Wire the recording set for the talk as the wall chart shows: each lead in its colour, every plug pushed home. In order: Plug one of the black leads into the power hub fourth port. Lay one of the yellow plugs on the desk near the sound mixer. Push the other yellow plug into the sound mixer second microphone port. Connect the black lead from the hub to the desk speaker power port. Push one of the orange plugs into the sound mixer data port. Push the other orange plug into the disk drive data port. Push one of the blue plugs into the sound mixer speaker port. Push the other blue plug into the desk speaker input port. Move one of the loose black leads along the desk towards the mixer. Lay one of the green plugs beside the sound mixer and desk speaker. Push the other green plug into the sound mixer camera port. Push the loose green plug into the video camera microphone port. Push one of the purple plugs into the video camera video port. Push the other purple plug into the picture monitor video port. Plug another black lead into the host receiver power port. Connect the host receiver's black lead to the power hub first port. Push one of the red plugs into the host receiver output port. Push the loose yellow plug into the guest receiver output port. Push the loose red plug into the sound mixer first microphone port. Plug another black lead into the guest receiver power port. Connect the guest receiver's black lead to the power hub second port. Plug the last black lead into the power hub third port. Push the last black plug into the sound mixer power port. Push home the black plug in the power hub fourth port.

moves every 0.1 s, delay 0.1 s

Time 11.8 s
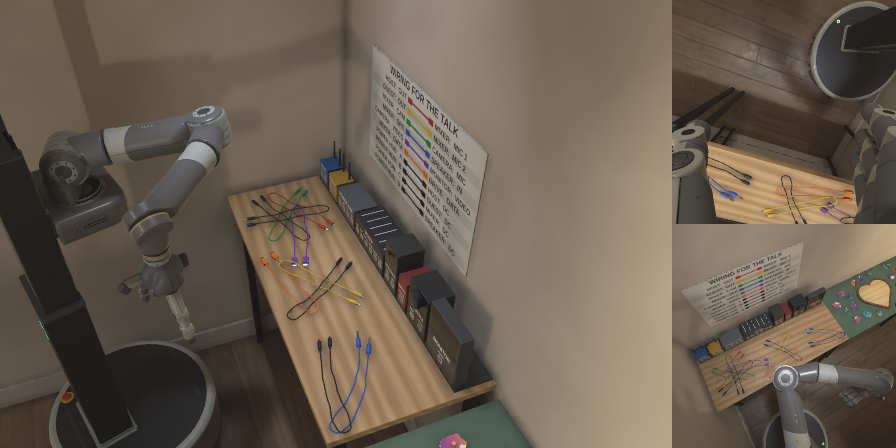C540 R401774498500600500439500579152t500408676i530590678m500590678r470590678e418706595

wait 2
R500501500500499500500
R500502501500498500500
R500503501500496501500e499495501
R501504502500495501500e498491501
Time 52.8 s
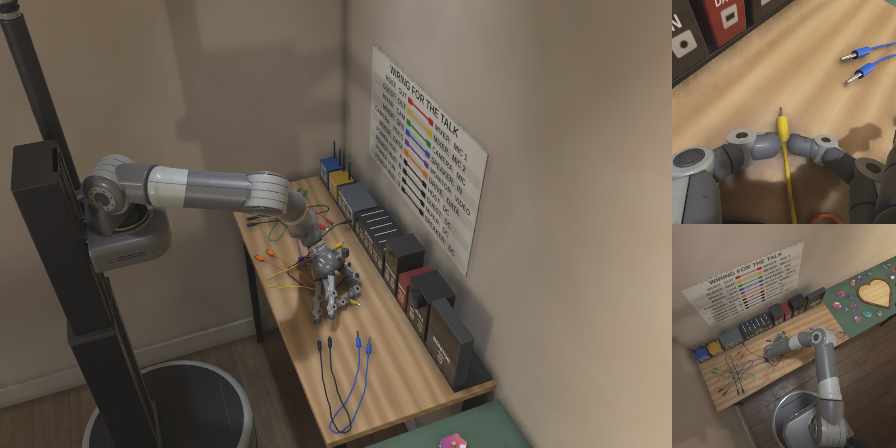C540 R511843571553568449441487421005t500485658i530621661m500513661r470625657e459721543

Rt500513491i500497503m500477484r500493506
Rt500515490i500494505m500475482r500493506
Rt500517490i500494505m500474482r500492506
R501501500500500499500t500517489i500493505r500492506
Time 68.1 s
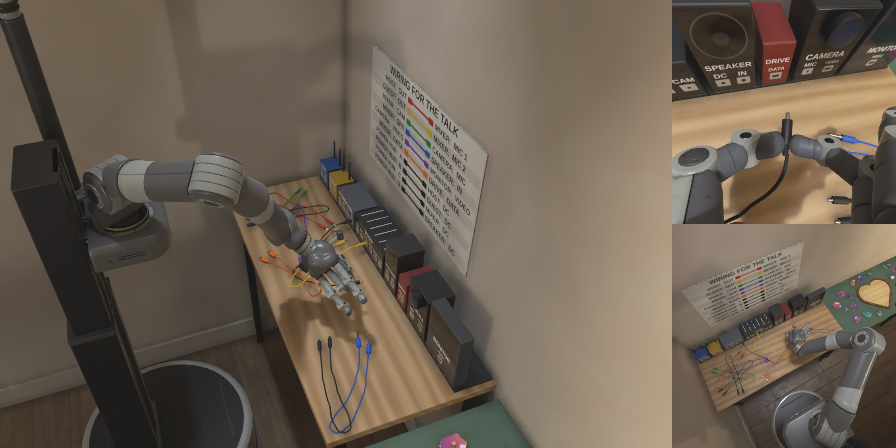C540 R512813558571570493501488401004t500488659i530609669m500515659r470603672e438686508

R502529497499518500500t500514490i500502499m500482490r500499501
R497536526499516500500
R495542532499512500500t500515489m500480489r500498501e530548532
R496545522499507500500i500499500r500497501
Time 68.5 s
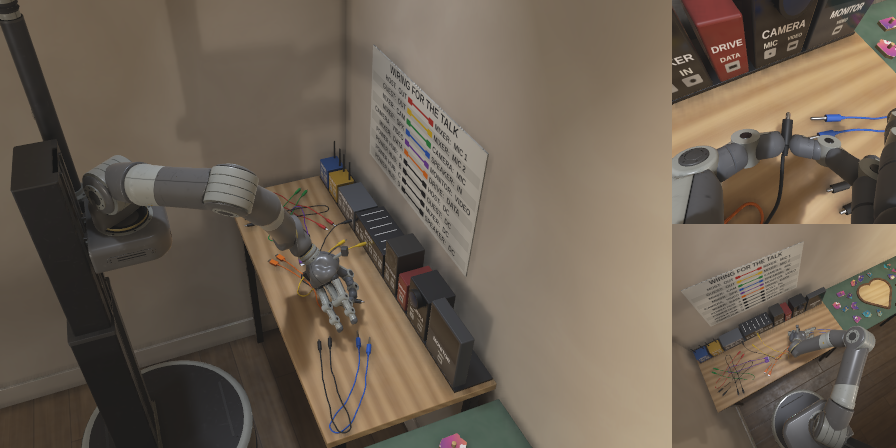C540 R512824555566571474475488404004t500488659i530612668m500515659r470603672e447697515

R498540509i500498501m500479488r500496502
R499530503500501500500t500513491i500498502m500483491
R499517501t500505497i500501500m500493497r500501500
Rt500499500m500501500
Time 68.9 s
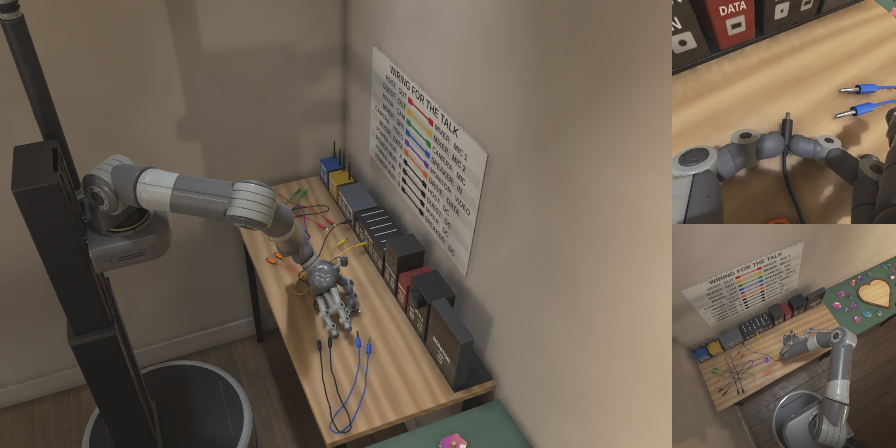C540 R512840560564570469469487406004t500488659i530610668m500515659r470602672e453714523

Rt500498500i500501499m500502500r500498501
Rt500496500m500504500
R498505498m500503500r500498501
Ri500504497m500499500
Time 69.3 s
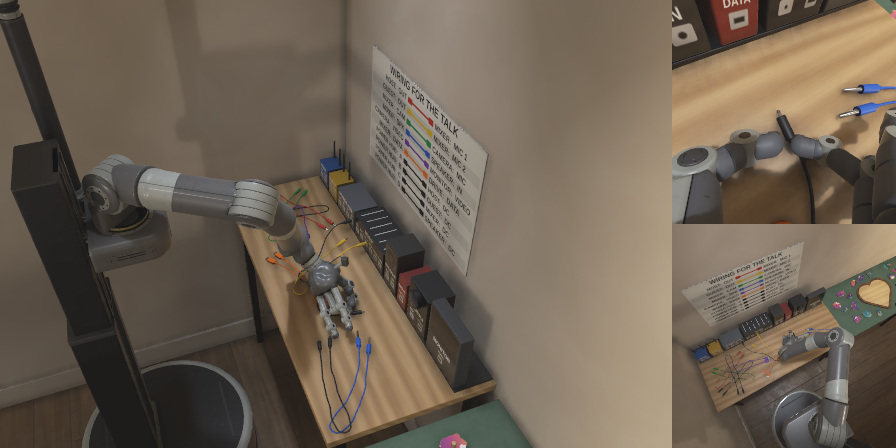C540 R512841561564570467470484406008t500487659i530609670m500517659r470604672e454714525

Rm500497500r500497502
R498505498504501498500
R495505498503501497500
R493505498502501496500r500496502
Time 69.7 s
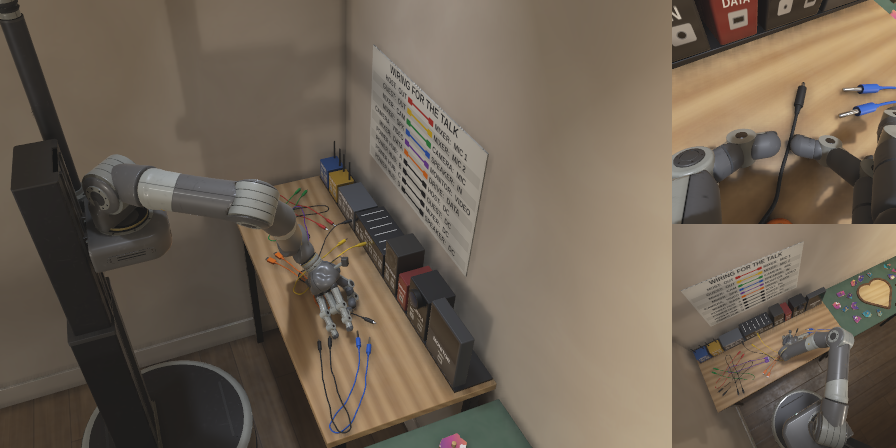C540 R512841560564570467469484406009t500484659i530608670m500516659r470604672e454714525

R494505499503501496500i500504497
R496504500
Rr500495503
hold
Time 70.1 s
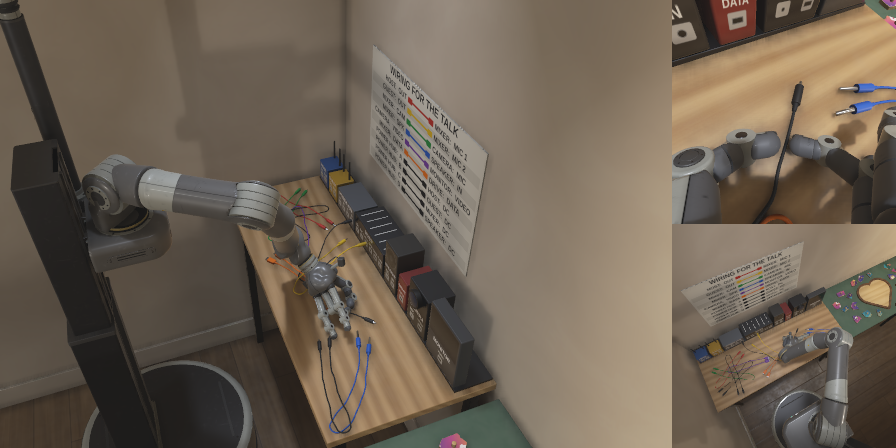C540 R511841560566567466469483406008t500484659i530608670m500516659r470603672e454716525

Rt500499500m500501500
Rr500494503
hold
hold
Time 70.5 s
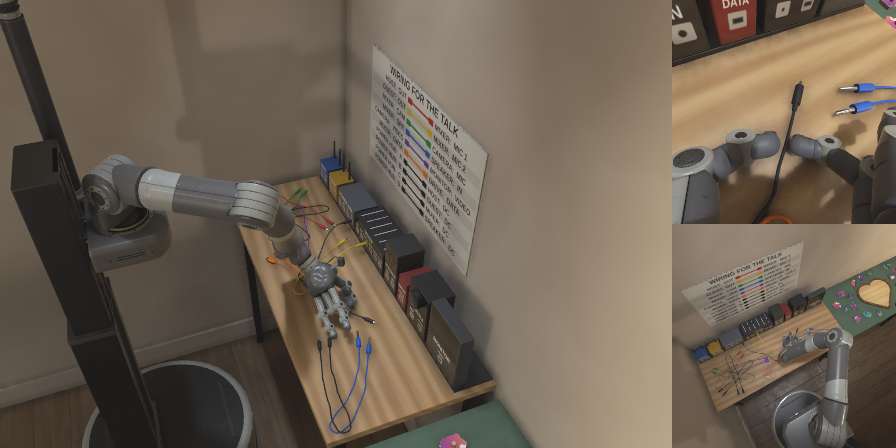C540 R510841560566567466469483406010t500483659i530608670m500516659r470603672e454716525

Rr500494503
hold
Rr500493504
hold
R497504500
R495499501r500492504e497500491
R493493502e496497490
R488485504
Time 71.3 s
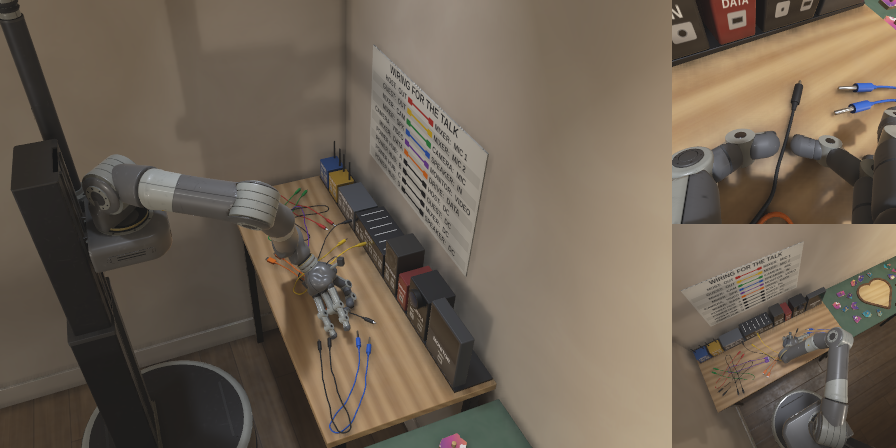C540 R510841560566567466469484406010t500483659i530608670m500516659r470602673e454715525

R484479505
R485481505t500496499i500510493r500513493
R489488504i500509494r500519489
R494495502t500497499i500514489m500501500r500523485
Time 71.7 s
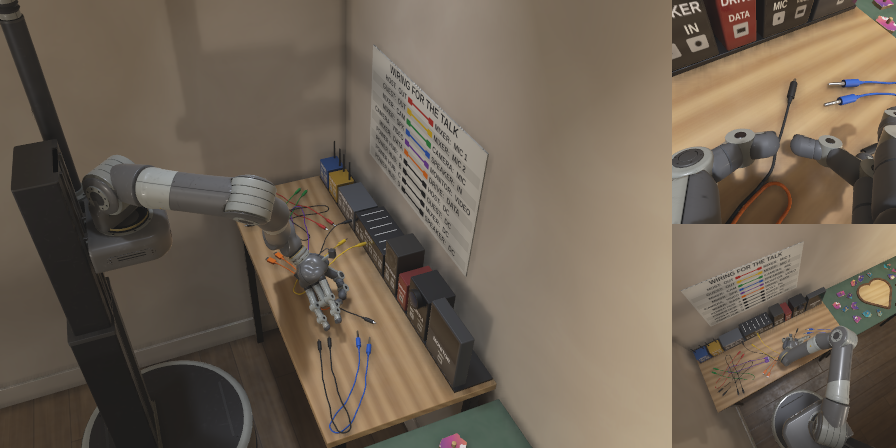C540 R504833562566568468468487406011t500483659i530609669m500516659r470598675e453709523

Ri500509492m500501501r500516489
Ri500507494r500510492
Rr500505496
R502500499t500501500i500503498r500503497
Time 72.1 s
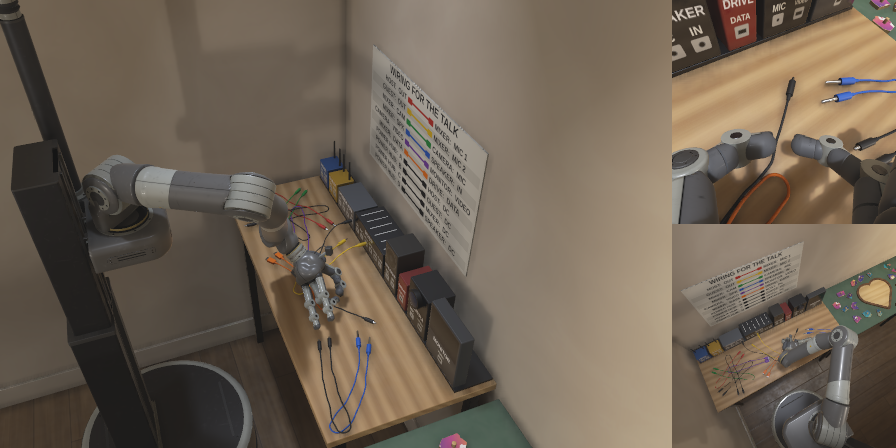C540 R502832563566568468468487406014t500480658i530622659m500517660r470622660e452708523

R512503494500504500500m500499500
R524507488500508500500e502510501
R528509486500509501500i500501499e502512501
R527509486500509500500r500503497e503511504
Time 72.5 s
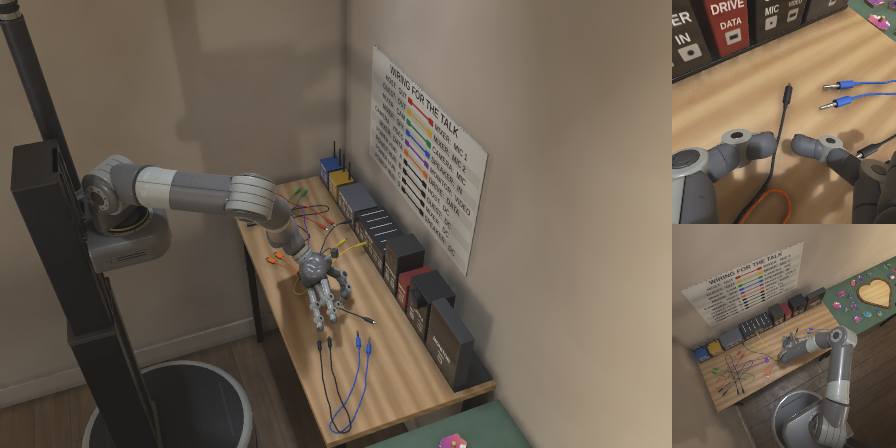C540 R509834559564568463460487409013t500481658i530623658m500517660r470621661e453711524

R523510488500508500500r500503497e503511505
R520510490500507500500e503514505
R516510492500505500500r500503497
R513509494500503500500r500503497
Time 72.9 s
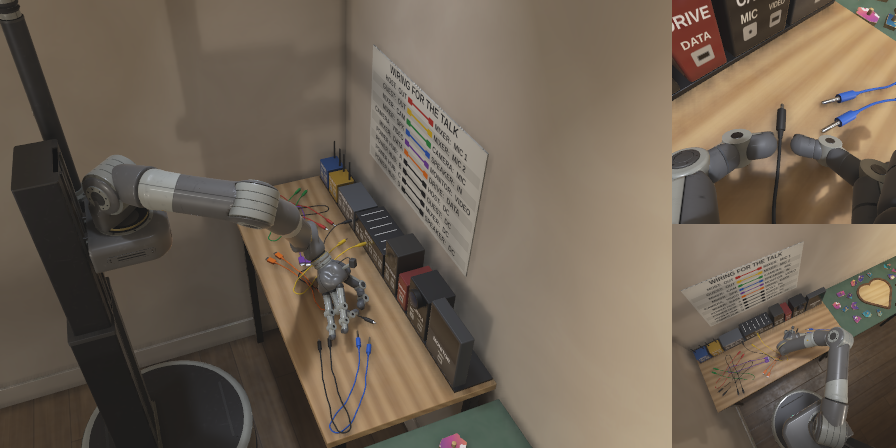C540 R518838554559568456451487414013t500481658i530623658m500517660r470619662e454716525

R507510496500502500500r500503497
R502509498r500506494
R500506500
R500504500r500507493
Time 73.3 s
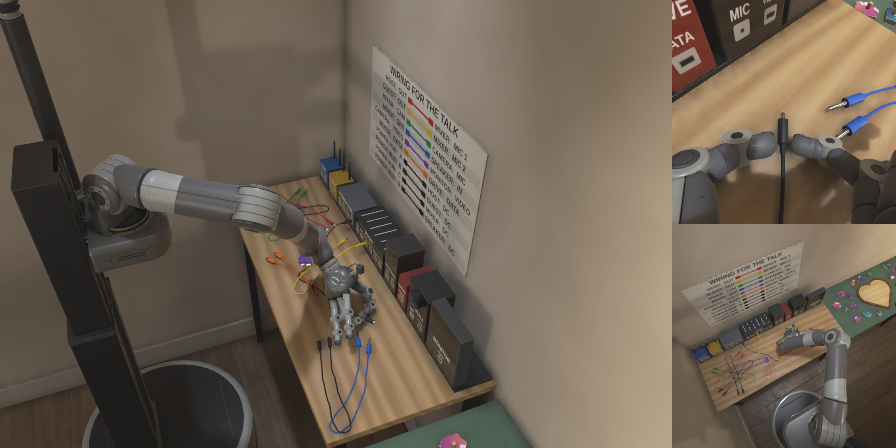C540 R522842552557568454448486416013t500481658i530623658m500517660r470618663e455720527

Rr500507493
hold
Rt500503500m500497500
Rt500505500m500495500r500504496
Rm500495500
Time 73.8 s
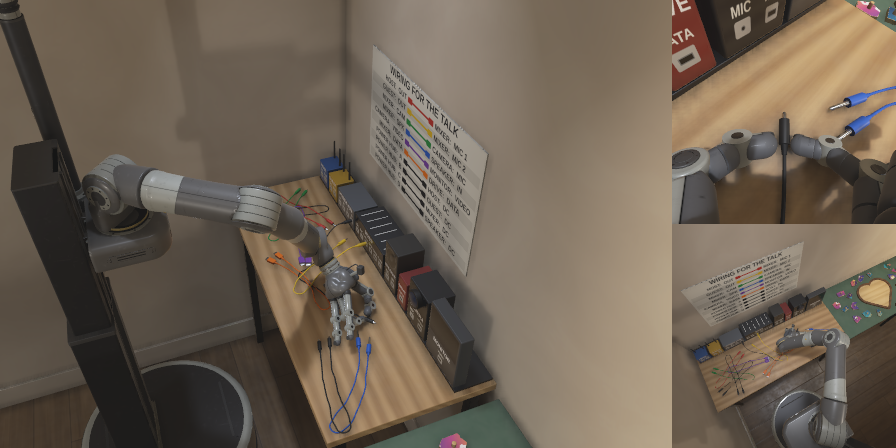C540 R522843552557568454448486416011t500481658i530623658m500516660r470621660e455720527

Rt500504500m500495500
Rt500499500m500499499
R499502500t500504497i500499500m500491494r500502498
Rt500510493i500496503m500481488r500499501
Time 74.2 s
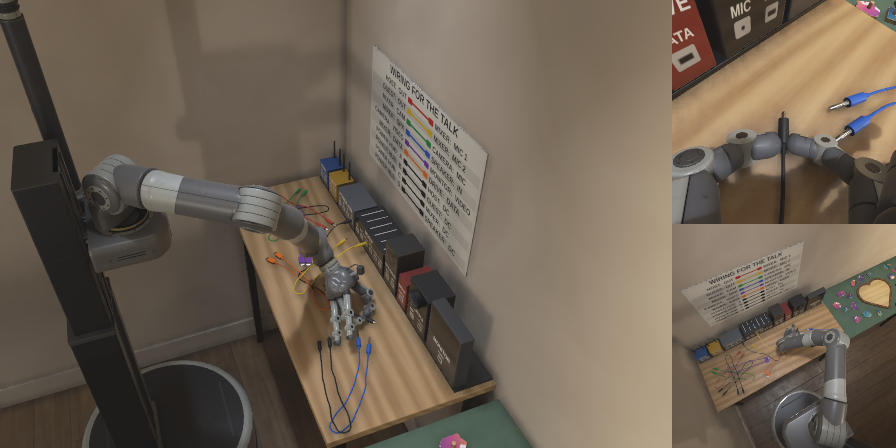C540 R522843552557568453448486416005t500485658i530623658m500513661r470621661e455720527

Rt500515490i500493506m500475482r500495504
Ri500494505r500492506
Rt500517489i500495504m500474482r500491507
Ri500495503r500491507
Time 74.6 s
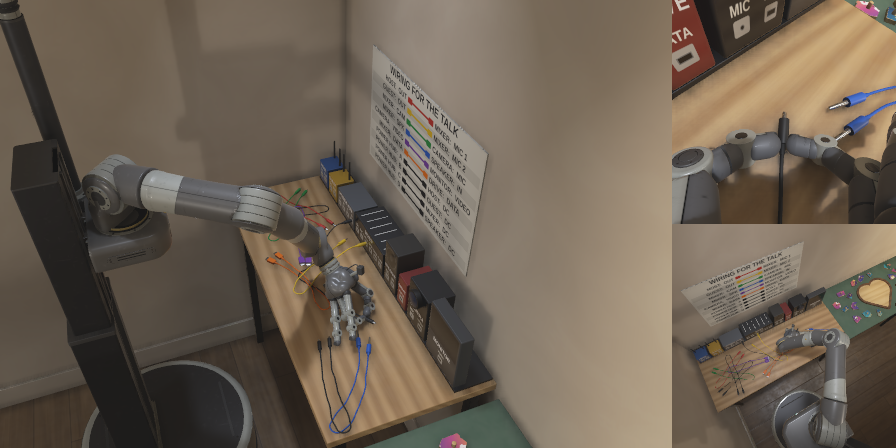C540 R522843552557568453448485416004t500485658i530614666m500512660r470618663e455720528

Ri500496503r500491507
Ri500497502
R500501501i500495503m500474482
R500492503i500498501
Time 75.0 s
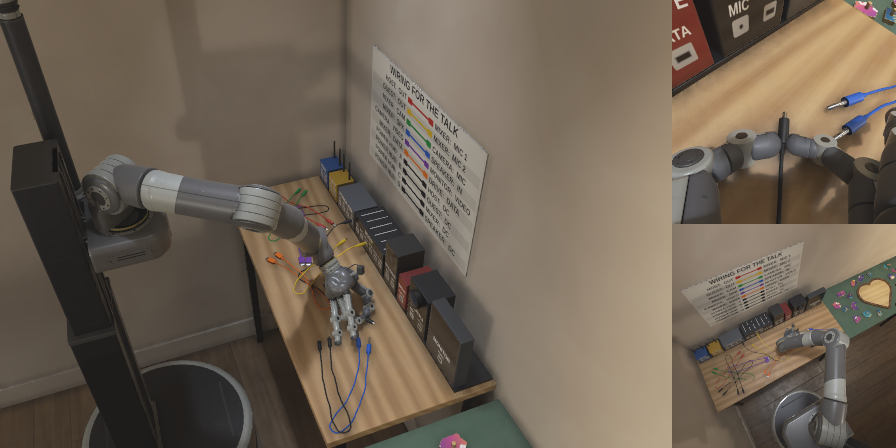C540 R522843552556568452448484416004t500485658i530609669m500512660r470616664e455720528

R500480507502498498500i500498501r500492506
R498471516500491499500t500516490i500497502m500475484e496477493
R497469525498482501500t500512492i500494503m500480488r500497502
R497477529496476502500t500509494m500485491r500497502
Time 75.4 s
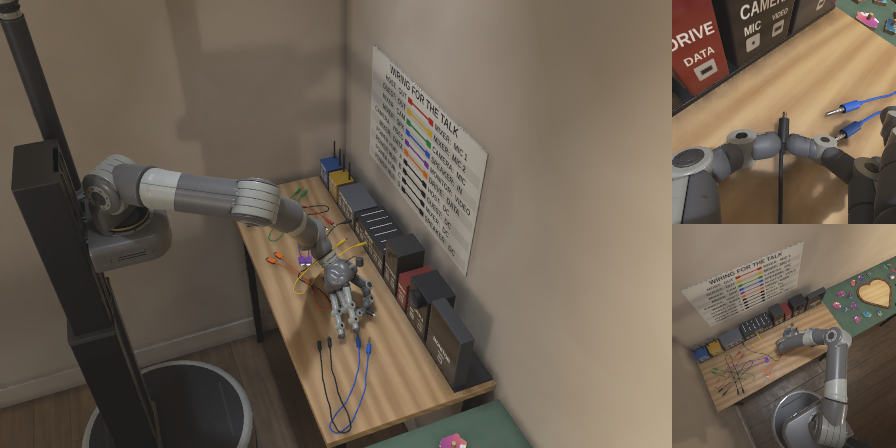C540 R521835556560568457453485413004t500485658i530605672m500512660r470609670e454713527

R499486531496473501500t500510493m500483490r500498501
R500494532496471501500t500512492i500497501m500481488e496491494
R502499532495471501500t500514491i500497501m500479486r500501499e497496494
R506505531495473500500t500515490i500497501m500476484e500501499
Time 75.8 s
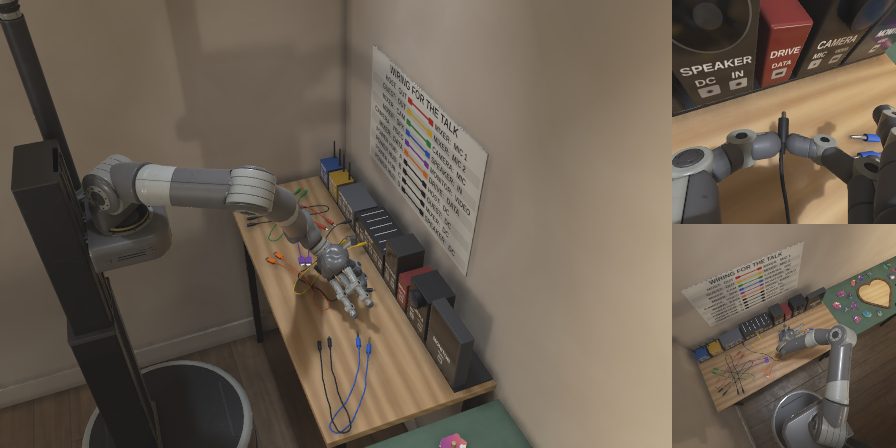C540 R521828570571567479491478403004t500485658i530599674m500512661r470604673e453705525

R510511529496476499500t500517489i500496501m500474482e502504502
R513514524498483500500e504510506
R514515516500492500500
R510510508m500474481
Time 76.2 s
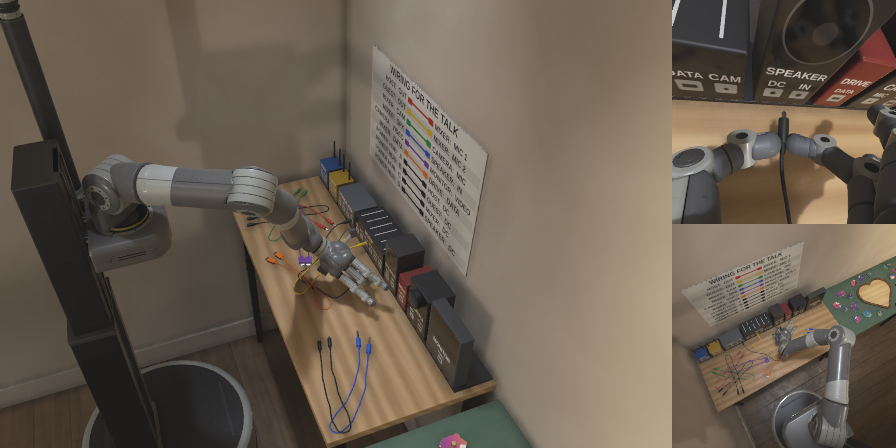C540 R526832584575566500525472407004t500485658i530594676m500512661r470602674e454709528

hold
Rt500515489m500475483
Rt500512492i500498501m500480487r500504497
R501500500500499500500t500509494i500496502m500485491r500503498
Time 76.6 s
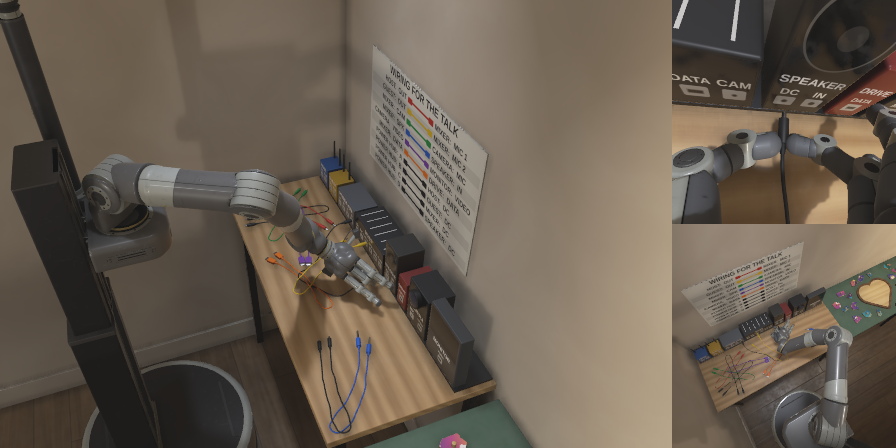C540 R527834585575566501526472408004t500485658i530594676m500512661r470602674e455710528

R505501501500498501500t500508495i500498501m500487493r500504497
R508501500500497501500m500487492
R508500501i500502499r500506496
R506500501
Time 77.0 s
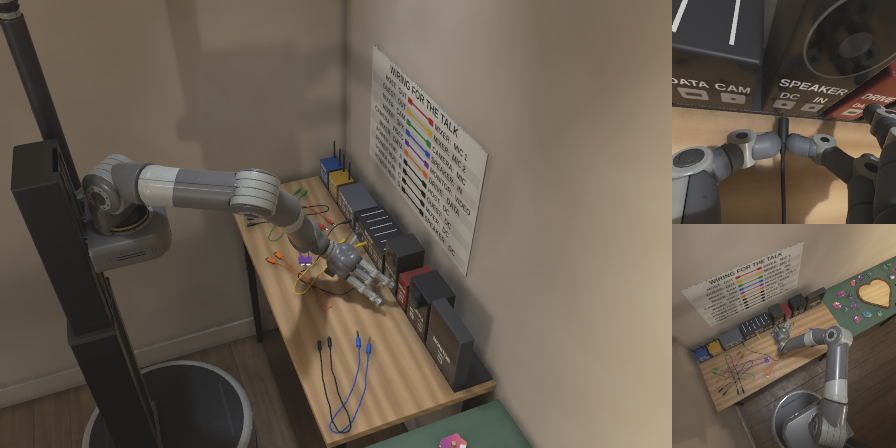C540 R530835586574567504529472408004t500485658i530591677m500512661r470600675e455709529

R505500502
R505500503
R504499502
R503499501t500510494i500501500m500485491r500506496
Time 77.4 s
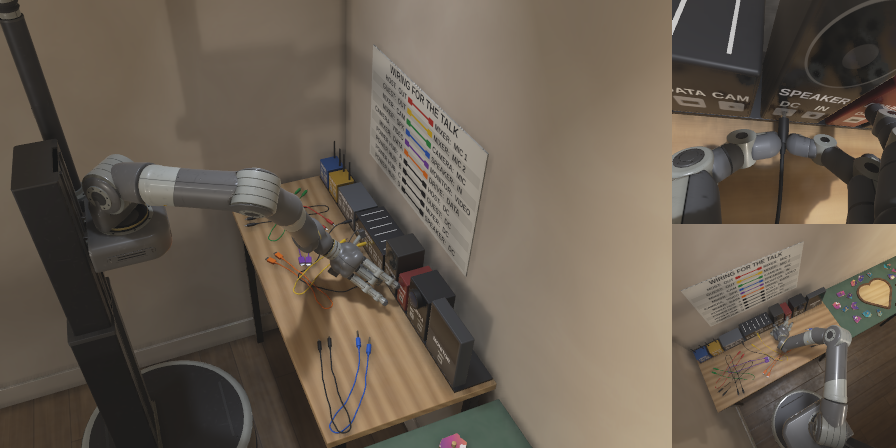C540 R532835587574567504529473408004t500485658i530593676m500512661r470601674e455710530

Rt500511493m500482489
Rt500513491i500501500m500480487
Rt500515490m500476484r500506496
R503499500500501500500t500517489m500474482
R503499499500502500500
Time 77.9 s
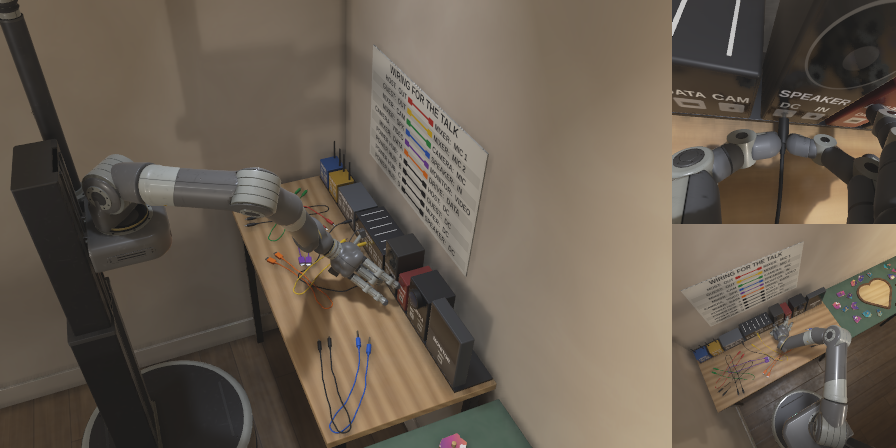C540 R532835587574567504529473408004t500485658i530594676m500512661r470602674e455710530

R505498499499502500500
R507498499499502500500
R507499499
R507499498
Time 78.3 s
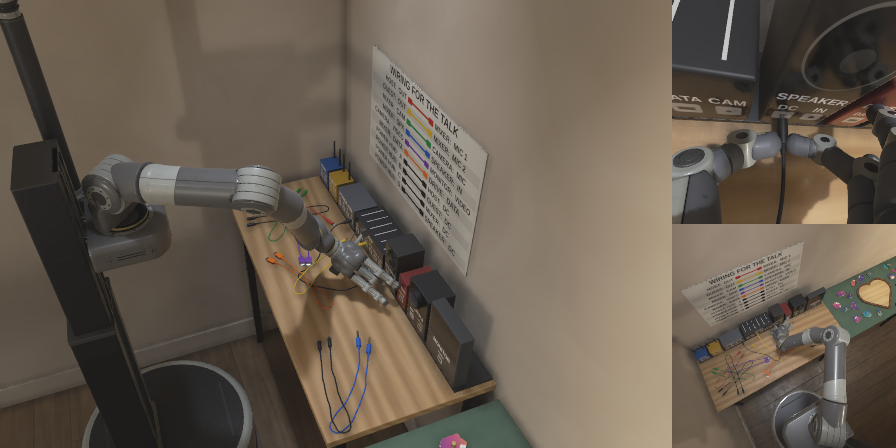C540 R532834586574567501527473408004t500485658i530594676m500512661r470603674e455709531

R507500499
R507500499
R507500500
R507499501
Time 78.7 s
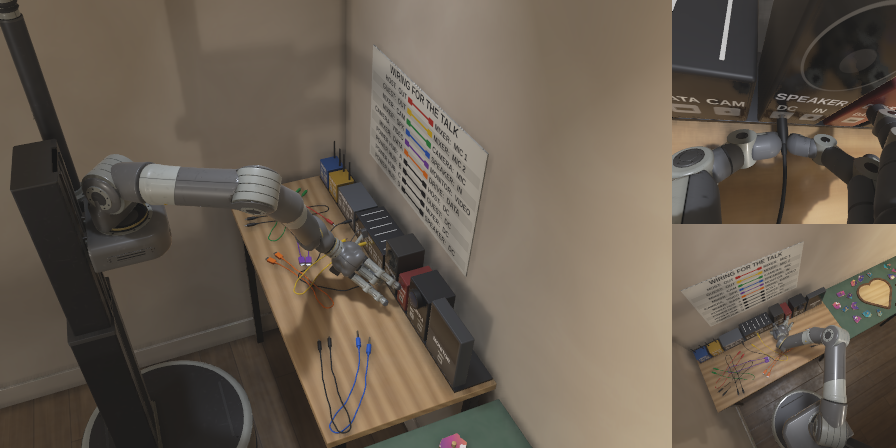C540 R533835586574567501526472408004t500485658i530594676m500512661r470603674e455709532

R508498501
R509498500
R510498500500501499500
R511499500500502499500
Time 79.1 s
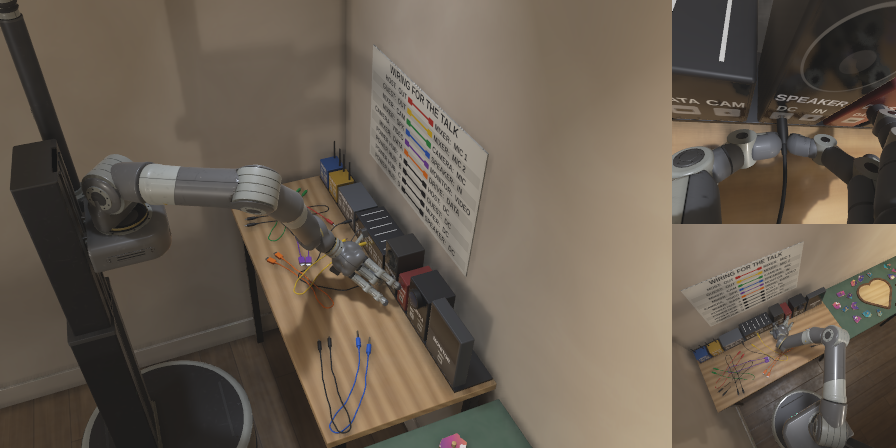C540 R533834586574567501526473407004t500485658i530594676m500512661r470603674e456709532

R511499501500502500500
R510499502500502500500
R507499502
R504499501
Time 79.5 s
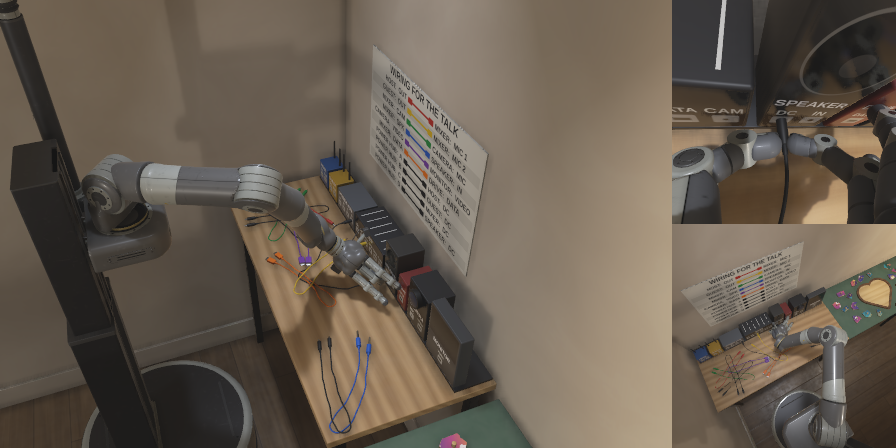C540 R534834587574567498522473406004t500485657i530595676m500513661r470603674e456710534

R503499501
hold
hold
R501500500t500515490m500473480
R500500500t500512493m500479486r500504497
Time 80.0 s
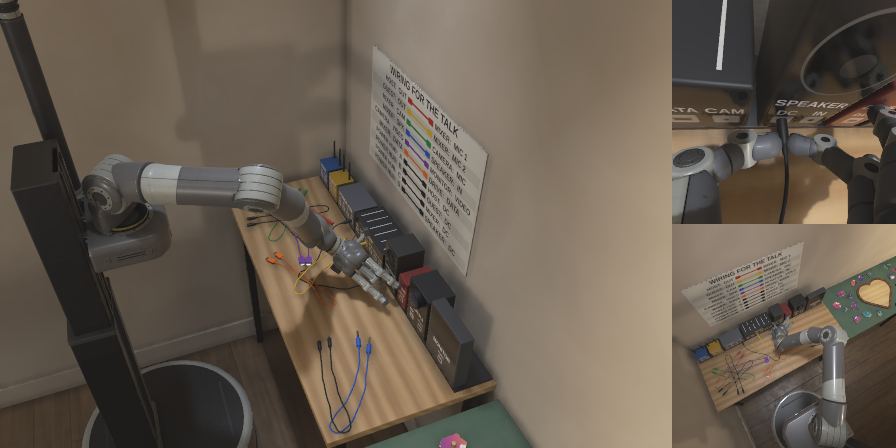C540 R534834587574567498522473406004t500486658i530595676m500513662r470603674e456710534

Rt500504498m500492496r500502499
R500500500t500499500i500499500m500501500r500501500
Rt500498500i500499500m500502500
Rt500496500i500500501m500504500
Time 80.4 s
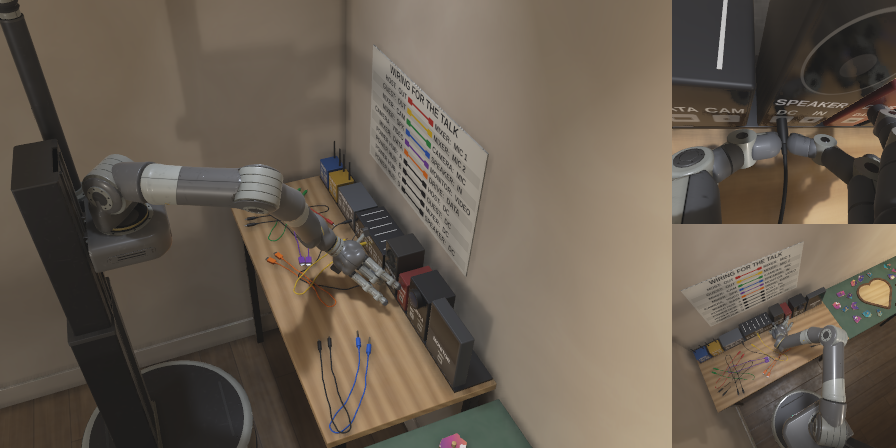C540 R534834587574567498522473406005t500485658i530595676m500513661r470603674e456710534

R500500500500500500500t500495500i500500501m500505500r500499500
Ri500514492m500505499r500511493
Ri500518490m500503499r500514491
Ri500520487m500501499r500513491
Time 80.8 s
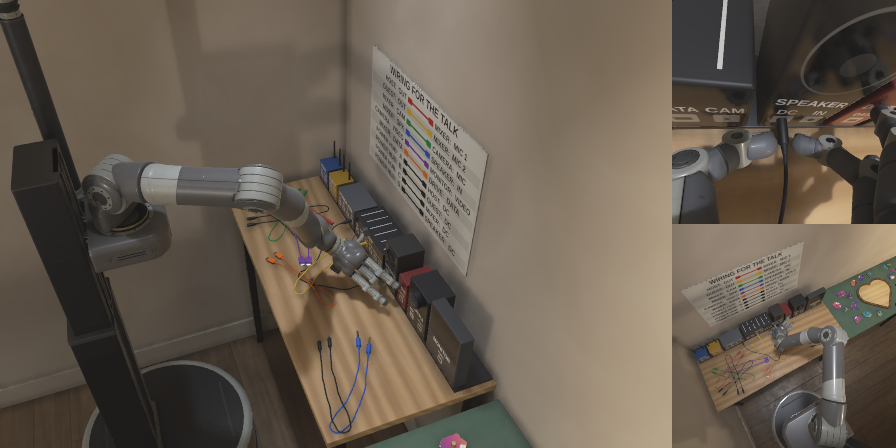C540 R534834587574567498522473406014t500480658i530602673m500518661r470608670e456710534

Ri500516488r500508494
Ri500511491r500507494
Ri500508494r500507494
hold
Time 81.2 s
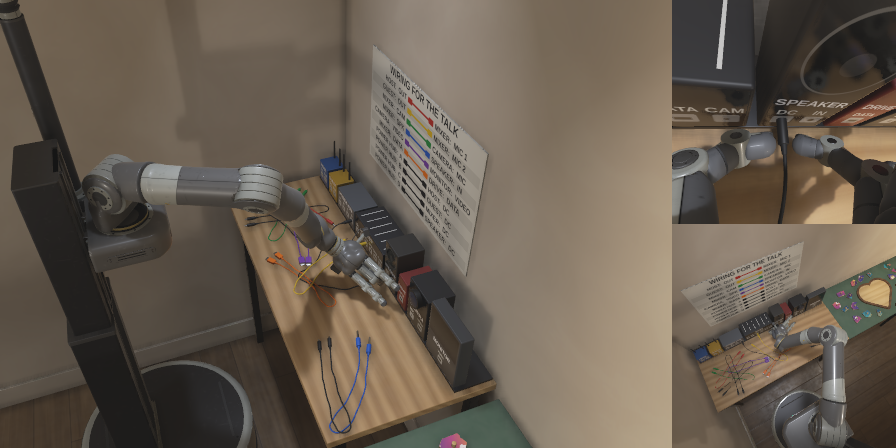C540 R534834587574567498522473406015t500480658i530622659m500518660r470619662e456710534

Ri500501499
Rr500504496
R499498500i500502498
R493490500499498502500r500504497
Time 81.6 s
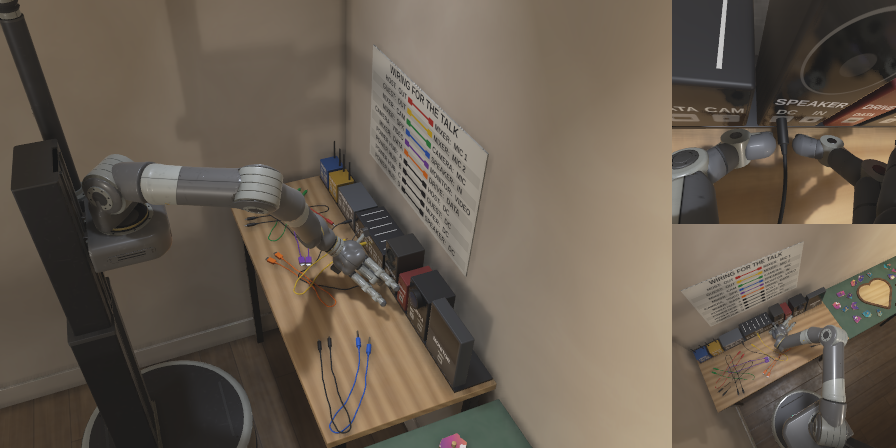C540 R533834587574567498522473406015t500480658i530622660m500518660r470621660e456710534

R486482501499496505500r500503497
R478480502499489507500r500503497e490467489
R471483504498481509500t500499500m500501500e486464484
R466487504497476510500i500503497e484463484
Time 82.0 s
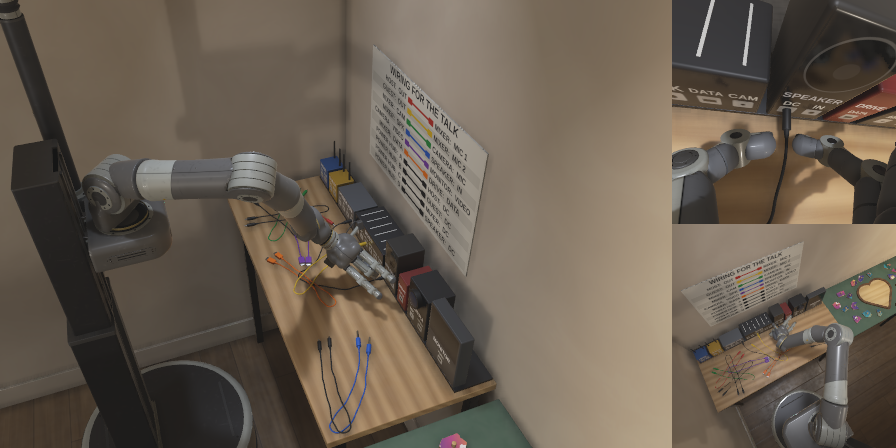C540 R526828588569573506536473411015t500480658i530623659m500518660r470624657e454700531

R463490506497473510500
R461493507497472509500
R461495507497471508500
R461497508498470507500
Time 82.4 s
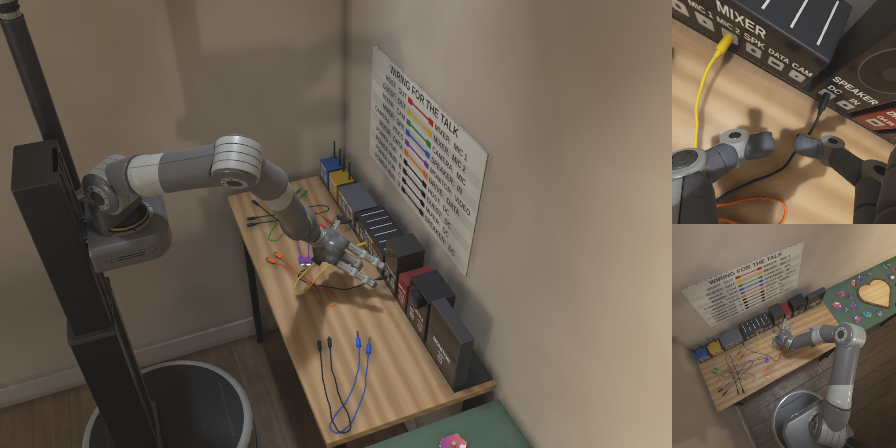C540 R509824591552581526571476434017t500479658i530622659m500519660r470624657e447686526

R461498508499469506500
R461500509499468504500
R461501509500468503500
R462502510502468504500
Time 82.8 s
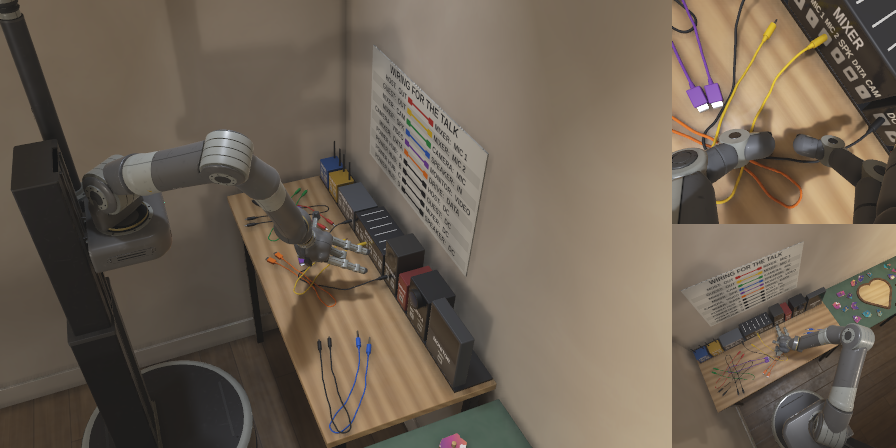C540 R489823596527585545596480481017t500479658i530622659m500519660r470624657e442680520

R462504510503468504500
R462506510504468504500
R463507512506468504500
R465508511507469505500
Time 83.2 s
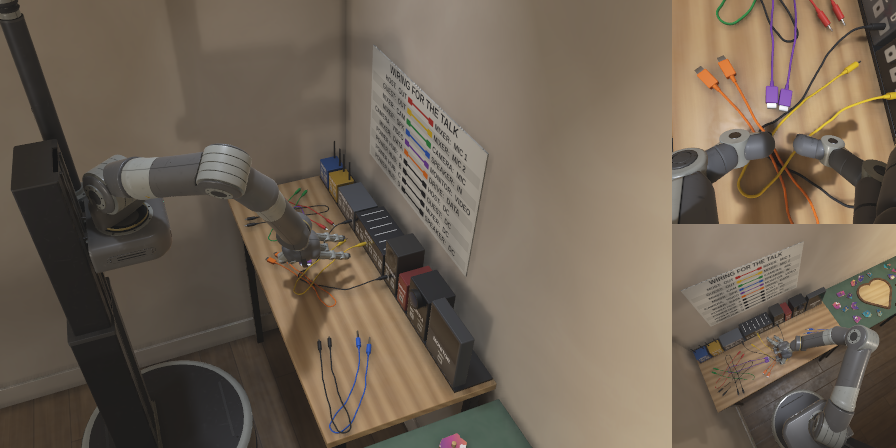C540 R474825600502584554596484522017t500479658i530622659m500519660r470624657e442685515

R468509511507470506500
R471511511506473507500
R474513511506477507500
R479515511505484506500
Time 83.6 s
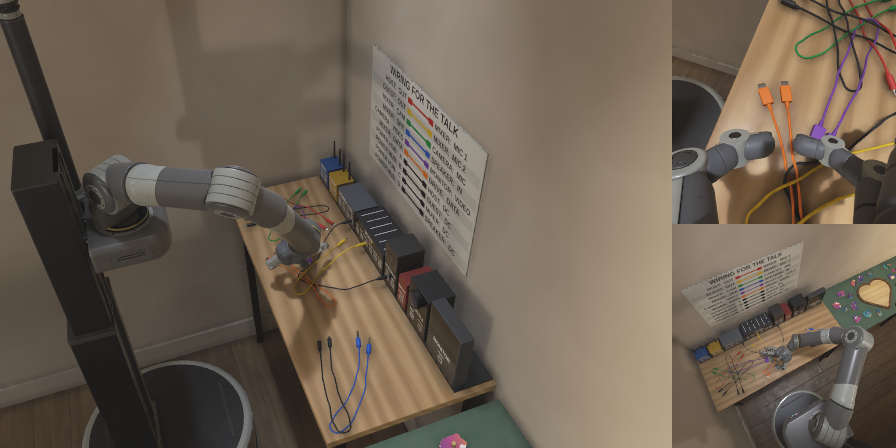C540 R459829605471577556580487559017t500479658i530622659m500519660r470624657e445697513

R484515509504491505500
R491509505
hold
hold
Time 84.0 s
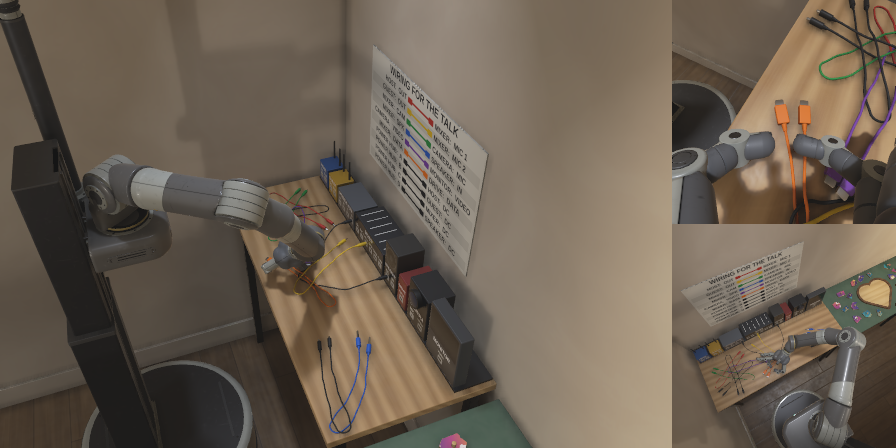C540 R453834608460573556573489568017t500479658i530622659m500519660r470624657e449707515

R495506508502493501500
R491512515504487503500
R491516516504488503500
R494516511503491502500
